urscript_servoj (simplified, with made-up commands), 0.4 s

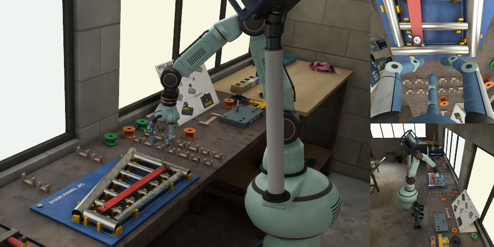R joints -21 8 121 -6 40 56, 363 139 953, 6 1 -100, 86 -51 4, 40, tips 0 -27 146, 25 14 146, -24 14 146. Torso joints 239. Base. Camera -490 1555 1707, 44 -81 -38, -86 -50 7
servoj([-0.3645, 0.1332, 2.1040, -0.1064, 0.6961, 0.9717])
rq_move(183)
set_thumb([0.000, -0.027, 0.146])
set_index([0.025, 0.014, 0.146])
set_middle([-0.024, 0.014, 0.146])
set_torso([0.239])
set_base([0.000, 0.000, 0.0000])

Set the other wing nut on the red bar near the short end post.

servoj([-0.2478, 0.1637, 2.0322, -0.0982, 0.6080, 0.5798])
rq_move(182)
set_thumb([0.000, -0.028, 0.147])
set_index([0.024, 0.014, 0.147])
set_middle([-0.024, 0.014, 0.147])
